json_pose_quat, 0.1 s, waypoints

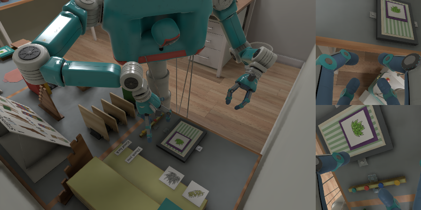R 408 -97 115, 6 32 -94, -47 -82 -31, 54, tips 0 -40 120, 94 0 110, 0 27 112, -96 0 109. L 390 218 99, 36 -66 -66, -11 -73 67, 39, tips 0 26 123, 26 0 123, 0 -26 123, -27 0 123. Camera 930 -203 691, -71 15 -68, 24 97 -3
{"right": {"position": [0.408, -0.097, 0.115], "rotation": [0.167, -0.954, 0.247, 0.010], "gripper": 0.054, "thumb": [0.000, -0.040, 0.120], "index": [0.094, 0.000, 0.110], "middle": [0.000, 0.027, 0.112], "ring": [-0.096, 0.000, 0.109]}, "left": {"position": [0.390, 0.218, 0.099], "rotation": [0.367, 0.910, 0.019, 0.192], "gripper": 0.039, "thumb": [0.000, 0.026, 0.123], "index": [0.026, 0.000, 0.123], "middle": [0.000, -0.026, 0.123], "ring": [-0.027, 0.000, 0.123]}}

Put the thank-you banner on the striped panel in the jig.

{"right": {"position": [0.419, -0.112, 0.109], "rotation": [0.138, -0.951, 0.276, 0.001], "gripper": 0.038, "thumb": [0.000, -0.028, 0.111], "index": [0.096, 0.000, 0.109], "middle": [0.000, 0.023, 0.111], "ring": [-0.096, 0.000, 0.108]}, "left": {"thumb": [0.000, 0.027, 0.123], "middle": [0.000, -0.027, 0.123]}}
